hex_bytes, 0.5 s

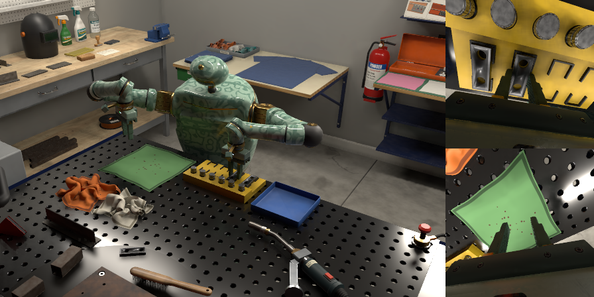R -397 876 1781, 0 100 0, -58 0 81, 42. L 61 990 1646, -1 100 0, -83 0 56, 29. Base. Camera 1026, 0 47 88, 100 -1 0

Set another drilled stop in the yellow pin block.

8008008008008008009EF7FA7FE80C80080080098C800800800
